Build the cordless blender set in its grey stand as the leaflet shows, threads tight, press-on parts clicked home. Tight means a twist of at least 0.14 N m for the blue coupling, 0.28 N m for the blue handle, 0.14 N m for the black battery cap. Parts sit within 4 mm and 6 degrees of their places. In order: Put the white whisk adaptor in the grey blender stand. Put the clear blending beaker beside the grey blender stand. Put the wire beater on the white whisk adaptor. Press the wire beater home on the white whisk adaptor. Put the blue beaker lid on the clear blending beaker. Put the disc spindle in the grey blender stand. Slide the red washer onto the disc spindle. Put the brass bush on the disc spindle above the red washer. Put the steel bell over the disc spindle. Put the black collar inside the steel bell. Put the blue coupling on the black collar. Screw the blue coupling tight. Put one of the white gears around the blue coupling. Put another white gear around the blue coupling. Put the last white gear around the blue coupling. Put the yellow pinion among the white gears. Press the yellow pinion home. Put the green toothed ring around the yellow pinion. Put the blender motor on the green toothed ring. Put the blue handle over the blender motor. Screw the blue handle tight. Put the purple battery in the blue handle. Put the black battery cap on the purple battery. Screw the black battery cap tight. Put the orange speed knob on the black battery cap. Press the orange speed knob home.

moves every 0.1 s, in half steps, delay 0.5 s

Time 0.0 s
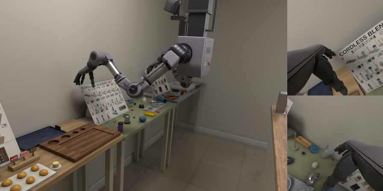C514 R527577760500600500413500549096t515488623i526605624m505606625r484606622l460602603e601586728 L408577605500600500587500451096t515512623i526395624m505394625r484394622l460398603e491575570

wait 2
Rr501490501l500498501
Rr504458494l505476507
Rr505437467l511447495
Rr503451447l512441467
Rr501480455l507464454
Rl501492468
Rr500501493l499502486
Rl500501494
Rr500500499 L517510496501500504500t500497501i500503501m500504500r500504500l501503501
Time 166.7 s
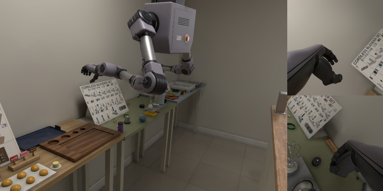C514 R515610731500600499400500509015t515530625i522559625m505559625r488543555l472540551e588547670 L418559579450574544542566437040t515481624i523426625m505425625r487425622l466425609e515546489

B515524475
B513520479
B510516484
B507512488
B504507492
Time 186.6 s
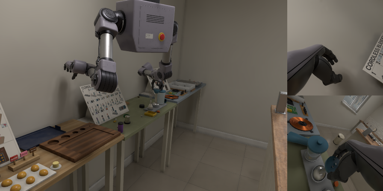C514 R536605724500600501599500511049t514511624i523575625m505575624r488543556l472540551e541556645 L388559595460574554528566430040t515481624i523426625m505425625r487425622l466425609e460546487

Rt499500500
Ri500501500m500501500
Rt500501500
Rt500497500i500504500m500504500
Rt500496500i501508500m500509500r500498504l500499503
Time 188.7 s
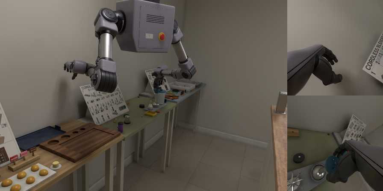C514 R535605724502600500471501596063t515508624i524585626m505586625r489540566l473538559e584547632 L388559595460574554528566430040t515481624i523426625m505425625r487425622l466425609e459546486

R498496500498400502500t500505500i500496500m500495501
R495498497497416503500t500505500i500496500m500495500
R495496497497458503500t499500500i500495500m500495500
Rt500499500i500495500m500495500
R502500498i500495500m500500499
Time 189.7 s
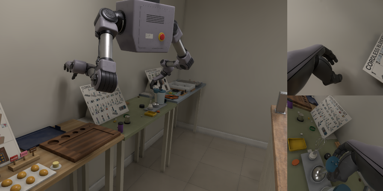C514 R534605723500600500401500487053t515511624i523578626m505579626r489540566l473538559e582535656 L388559595460574554528566430040t515481624i523426625m505425625r487425622l466425609e460546487

R502510500500566498500t504543487i498479494m500481494r500500497l500500497
R502510498500594500500t504544487i498477494m500479494r500500497
R502508498500598500500r500500497l500500498
R502508498500596500500r500500497l500500498
R502508498502594500500r500501497l500500498
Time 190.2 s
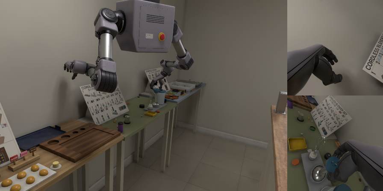C514 R534605723500600500401500487050t515512624i523575625m505577625r489540565l473538559e581536656 L388559595460574554528566430040t515481624i523426625m505425625r487425622l466425609e460546487

R502508498502594500500
R502508498500600500500t506544486r500501497l500501498
R504508499500606500500
R504508499500608498500
R505508497500612498500r500501499l500501498
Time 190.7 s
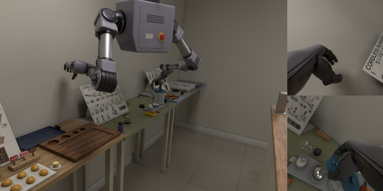C514 R534606724501600500419501558048t514513624i523574625m505577625r489540560l473538555e592536643 L388559595460574554528566430040t515481624i523426625m505425625r487425622l466425609e460546486

R505508497500608498500
R505508495498610498500
R503508495498610498500
R501510494498608498500
R502508492498610500500
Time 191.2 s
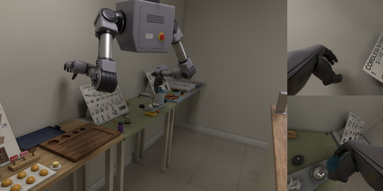C514 R535606725500600500497500600048t514513624i523574625m505577625r488542556l473539553e579551630 L388559595460574554528566430040t515481624i523426625m505425625r487425622l466425609e460546487

R502508490498604500500
R502508492497570497500
hold
R501508494498506500500
hold
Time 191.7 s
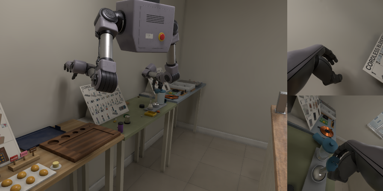C514 R536606725499600501582500558048t514513624i523574625m505577625r488543556l472539551e551559636 L388559595460574554528566430040t515481624i523426625m505425625r487425622l466425609e460546487

hold
R499502496t505536491i498482496m500483495l500501500
R499498496t502514499i499493499m500493499
R500498498t499500500i500501500m500500501l500499500
R500498500t499500500m500501500l500499500
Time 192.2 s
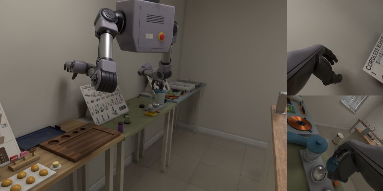C514 R536606724500600500599500511048t514513624i523574625m505577625r488543556l472539551e541556645 L388559595460574554528566430040t515481624i523426625m505425625r487425622l466425609e460546487

Rt500501500i500501500
Rt500501500m500501499
Rt500499500i500502500m500502500
R500500502500494500500t500495499i501506500m500506500r500499502l500499502
R500500502500458500500t501494499i501509500m500508500r500499505l500499504
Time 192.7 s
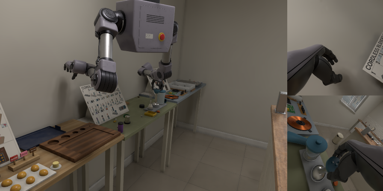C514 R536605724500600500599500511052t514511624i523576625m505578626r488543556l472539551e541556645 L388559595460574554528566430040t515481624i523426625m505425625r487425622l466425609e460546486

R500500502500416500500t501498500i501506500m500505500r500499505l500499505
R500502498500394500500t500501501m500501500r500499506l500499505
R500500500500392500500m500499500r500499505l500500504
R498500502500392500500t500502500r500499504l500500503
R498500502502394500500
R498500500502392502500
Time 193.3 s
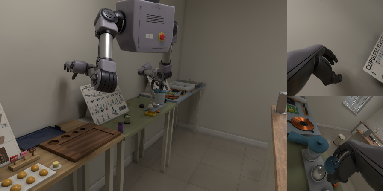C514 R535605725500600500597500522063t514506624i524583625m505585625r488542558l473538553e543557643 L388559595460574554527566430040t515481624i523426625m505425625r487425622l466425609e460546487

R496498499500390502500
R496498499500392502500
R497500497499392504500
R498500498499398504500
R500498498500404502500
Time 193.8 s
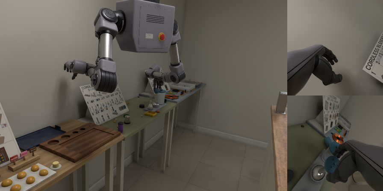C514 R535605725501600499536500593063t515508624i524585625m505586625r489540565l473538559e566557630 L388559595460574554527566430040t515481624i523426625m505425625r487425622l466425609e459546486

R500498498500410502500
R500498498500410502500
R500498500498408502500t500503500i500497500m500498500
R498498500498400502500t500506500i500495500m500495500
R497496497497408503500i500495500m500495500
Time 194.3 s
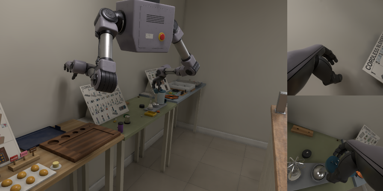C514 R534606724501600500444501583063t515508624i524585625m505586625r489540566l473538559e590541636 L388559595460574554528566430040t515481624i523426625m505425625r487425622l466425609e459546486

R497496497497444503500t500500501i500495500m500495500
R498498498t500498500i500495500m500495500
Ri500495500m500501500
R500500500500500500500i500495500m500502500
Rt500503500i500499500m500499500
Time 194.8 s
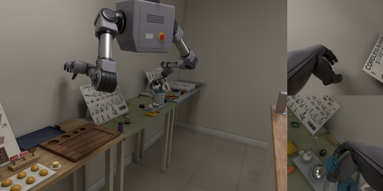C514 R535606724501600501400501502056t515512624i524581625m505582625r489540566l473538559e584535654 L388559595460574554528566430040t515481624i523426625m505425625r487425622l466425609e460546487

R500502500t501520498i499492499m500489498r500500499l500500499
R500508498t502536492i499485496m500482495r500500497l500500497
R500512498500514500500t503543487i498479494m500480493
R500512500500552498500t503542488r500500497l500500498
R502510498498588498500t504543487i498478495m500479494r500500497l500500498
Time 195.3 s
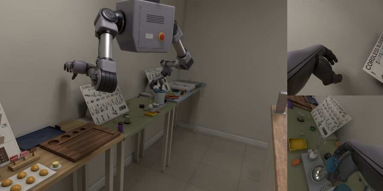C514 R534605723500600500401500487054t515509624i523576625m505581625r489540566l473538559e581536656 L388559595460574554528566430040t515481624i523426625m505425625r487425622l466425609e460546487

R502510498500598500500l500500498
R502510498502598500500r500500497l500500498
R502510498502594500500
R502510498502596502500i498478494r500501497l500501498
R502510498500598500500
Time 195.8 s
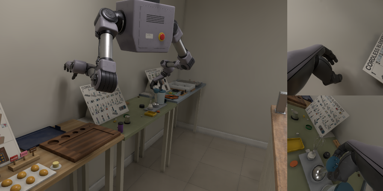C514 R534606724501600501400501503048t514513624i523574625m505577624r489540562l473538556e585535653 L388559595460574554527566430040t515481624i523426625m505425625r487425622l466425609e460546487

R504510499500604500500
R504510499500610498500t506543486r500501499l500501499
R505510497500610498500
R505510495500610498500
R505510495498612498500r500501499l500501499
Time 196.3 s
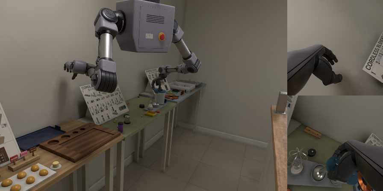C514 R534606724500600500445500584048t514513624i523574625m505577625r488541558l473538553e588543635 L388559595460574554528566430040t515481624i523426625m505425625r487425622l466425609e460546487

R505510495498610498500
R504510493498608498500
R504510491498610498500
R502510492498608500500
R502510492496580499500
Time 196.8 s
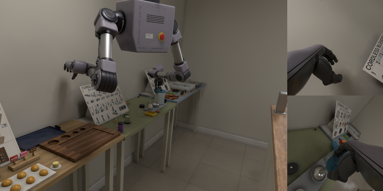C514 R535606725499600500529500596048t515513624i523574625m505577625r488542556l472539552e569556629 L388559595460574554528566430040t515481624i523426625m505425625r487425622l466425609e460546487

R502510492497540497500
hold
R500508492498502500500
hold
Rt504542488i498479495m500480494
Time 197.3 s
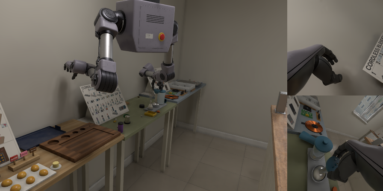C514 R536606725499600501598501520048t515513624i523574625m505577625r488543555l472540551e542556644 L388559595460574554528566430040t515481624i523426625m505425625r487425622l466425609e460546487

R501506494t502521497i499490498m500490498
R501500496t500500499i500500501m500499500
R500498498t500499500i500501500m500501500
hold
Rt500501500i500501499m500501500
Rt501500500i500501500m500501500
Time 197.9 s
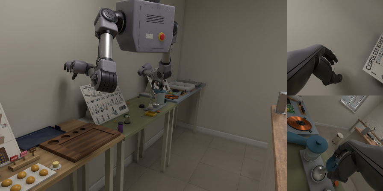C514 R536606724500600500599500510048t515513624i523574625m505577625r488543555l472540551e540556645 L388559595460574554528566430040t515481624i523426625m505425625r487425622l466425609e460546487

Rt500496500i500505500m500505500r500500501l500500501
Rt500494500i501509500m500509500r500499505l500499504
R500500500500472500500t500497500i501507500m500507500l500499504
R500500502500430500500t500501500m500502500r500499505l500499505
R500502500500404500500m500499500r500499505l500499504
R500500500500392500500r500499505l500499503
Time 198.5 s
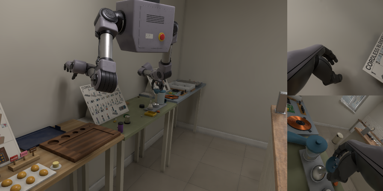C514 R536606724500600500599500510053t515510624i523577625m505579625r488543555l472540551e541556645 L388559595460574554528566430040t515481624i523426625m505425625r487425622l466425609e460546486

R498498502500390500500t500501500m500499500l500499502
R498500502502392502500
R496500499502390502500
R497500497500390502500
R496498499500392502500
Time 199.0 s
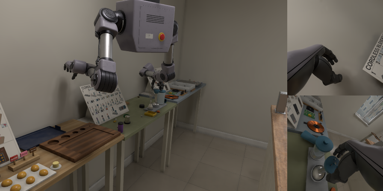C514 R536606724500600499587500550064t515507624i524585625m505586625r489541562l473539557e548558638 L388559595460574554528566430040t515481624i523426625m505425625r487425622l466425609e460546486

R496498499502392502500
R498498498499398504500
R498498498499406504500
R500498500500410502500
R500500498500410502500
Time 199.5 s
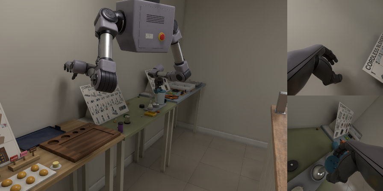C514 R535606724502600499505501600063t515508624i524585625m505586625r489541566l473538559e576553630 L388559595460574554528566430040t515481624i523426625m505425625r487425622l466425609e459546486

R500498500498410502500t500502500i500498500m500499500
R500498500498402502500t500505500i500495500m500496500
R498496498498398502500t500506500i499495500m500495500
R495496497497430503500t500505500i500495500m500495500
R496498499498470502500t499500500i500495500m500495500
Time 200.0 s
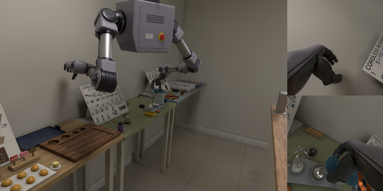C514 R535606724502600500424501565063t515508624i524585625m505586625r489541566l473538559e592537641 L388559595460574554527566430040t515481624i523426625m505425625r487425622l466425609e460546486

Rt500499500i500495500m500499500
Ri500495500m500501500
Rt500505500i500499500m500498500
Rt501523497i499492499m500489498r500500498l500500499
Rt502538491i499484497m500482495r500500497l500500497
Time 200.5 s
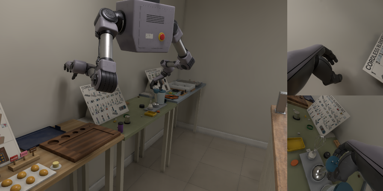C514 R534605724500600501401500490053t515512624i523580625m505581625r489541566l473538559e582535655 L388559595460574554527566430040t515481624i523426625m505425625r487425622l466425609e460546487

Rt503543487i498479495m500479493r500500497
R500506498r500500497l500500498
R499512496t504542486i498477494m500477492r500500497l500500498
R499518496m500477493l500500498
R499524494500502500500t504543486r500501497l500500498
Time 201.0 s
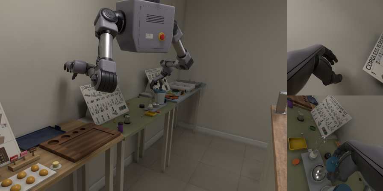C514 R534605724500600500401500487050t515513624i523576625m505579625r489541565l473538559e581536656 L388559595460574554528566430040t515481624i523426625m505425625r487425622l466425609e460546487

R499524496500534500500
R501524496500574500500i498479495m500479494r500501497l500501498
R503524495500594500500
R503524495500596500500
R503524497500594502500r500501499l500501499
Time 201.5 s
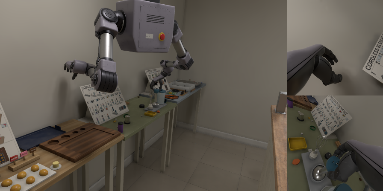C514 R534606723500600500401500487048t515514624i523575625m505578625r489541560l473538555e581536655 L388559595460574554528566430040t515481624i523426625m505425625r487425622l466425609e460546487

R505524495500594502500
R505522495500598500500
R505522495500602500500
R507524495500604500500
R509522496500604498500
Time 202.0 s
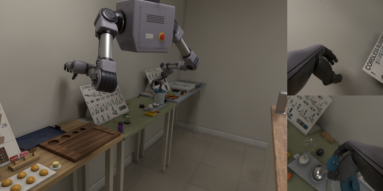C514 R534606724501600500411501546048t515514624i523574625m505577624r488542557l473539552e591535645 L388559595460574554528566430040t515481624i523426625m505425625r487425622l466425609e460546486

R509522494498606498500
R510522492498606498500
R510522492498604498500
R508524490497606497500
R507522487497598497500
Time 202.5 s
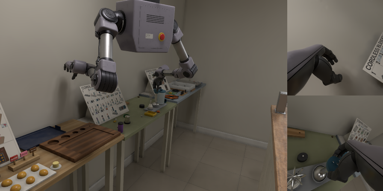C514 R534606725499600500479500598048t515514624i523574625m505577624r488543556l472539552e582548631 L388559595460574554528566430040t515481624i523426625m505425625r487425622l466425609e460546487

R505522487497578497500
R505522487497564497500
R504522489497560497500
R504522489496552499500
R503522486496534499500
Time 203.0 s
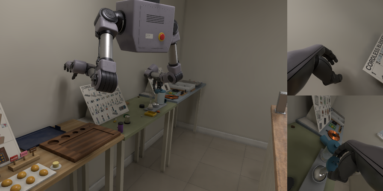C514 R535606725499600501567501574048t514514624i523574625m505577624r488543556l472539552e556559633 L388559596460574554528566430040t515481624i523426625m505425625r487425622l466425609e460546487

R503522484496520499500
R503522484496516499500
R504522482496514499500
hold
R503522484498506502500
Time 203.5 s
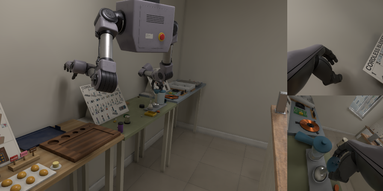C514 R535607726500600501597500523047t511514624i523574625m505578625r488543556l472539552e542557643 L388559596460574554527566430040t515481624i523426625m505425625r487425622l466425609e460546487

hold
hold
R501508484
R503496486496496499500
R502496492498462500500
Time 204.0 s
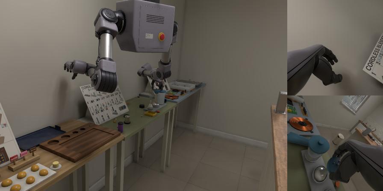C514 R536606726500600501599500512047t508514624i523573625m505578625r488543556l472539552e540556645 L388559596460574554528566430040t515481624i523426625m505425625r487425622l466425609e460546487

R500498500500428500500t506544486m500478493l500501499
R500500500500408500500
R500500500500404500500
R500500502500404500500
R500500502500402500500
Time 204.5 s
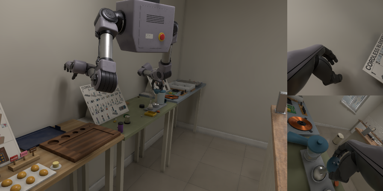C514 R536606724500600500599500513048t511514624i523574625m505578625r488543556l472539552e541556645 L388559595460574554528566430040t515481624i523426625m505425625r487425622l466425609e460546487

R498500500500402502500
R498498498502408502500t504534492i499484496m500483495
R498498498502442502500t501512499i500495499m500494499
R500498500502478502500t500499500i500501500m500500501
Rm500501500
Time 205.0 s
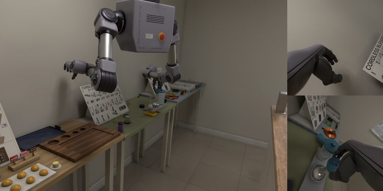C514 R535606725501600499562500579048t510514624i523574625m505578625r488543556l472540551e558558632 L388559595460574554527566430040t515481624i523426625m505425625r487425622l466425609e459546486

R500500500t501500500i500501500
Ri500501500m500501499
Rt500498500i500503500m500503500
Rt502495500i501507500m500507500r500499503l500499502
Rt503494500i501509500m500509500r500499505l501498505
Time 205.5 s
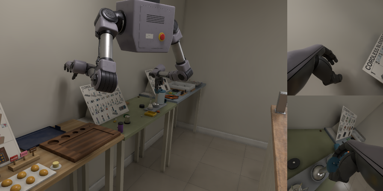C514 R535606725501600500505500600050t510512624i523575625m505579626r488543556l472540551e576552630 L388559595460574554527566430040t515481624i523426625m505425625r487425622l466425609e460546486

Rt503497500i501507500m500506500r500499505l501497506
Rt502499500m500502500r500499505l500499505
Rt502501500m500499500r500499505l500500504
Rm500498500r500499504
hold
